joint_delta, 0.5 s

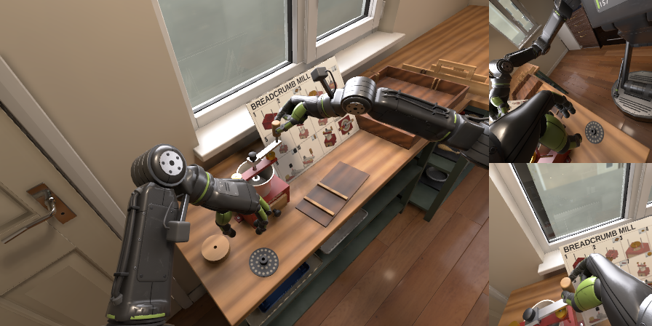R joints 64 44 -49 88 50 -55 85, 674 -203 247, 38 67 -64, 86 -50 -1, 8, tips 15 31 124, 15 64 125, 7 45 62, -10 42 56, -22 42 51. L joints 80 22 -58 70 106 -99 -65, 498 62 226, 1 0 -100, 46 89 0, 39, tips 14 -20 125, 24 -73 126, 6 -74 125, -10 -40 66, -21 -39 59. Torso joints 421. Base. Camera 236 195 682, 62 -38 -69, -62 -77 -13

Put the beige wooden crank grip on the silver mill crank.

R492505488500495518507492t501508498i501492498m500499501r500500500l501499501 L500500500500500500500501t500500500i500500500m500499500r500500500l500500499 B500500500
